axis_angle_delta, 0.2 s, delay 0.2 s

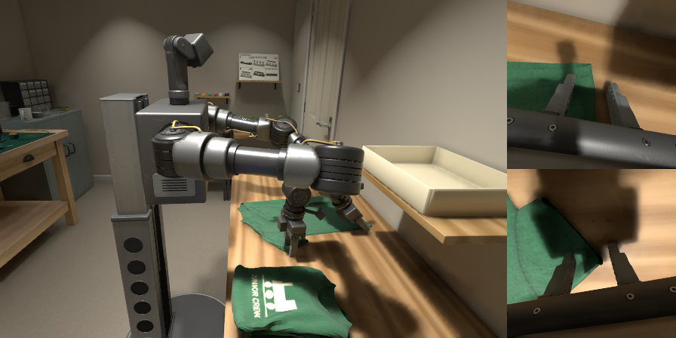R 398 -183 14, -1 5 -100, 10 -99 -5, 46. L 708 -68 19, 69 -2 -72, -6 -100 -3, 45. Base. Camera 180 -932 566, 11 93 -34, 99 -11 2

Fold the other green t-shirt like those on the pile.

right position: 0.0 0.4 -0.2; rotation: 0.76 -0.49 -0.43 0.2; gripper: 3.4
left position: 0.2 0.4 -0.3; rotation: 1.00 -0.06 0.01 1.0; gripper: 3.3
base: 0.0 0.0 0.0
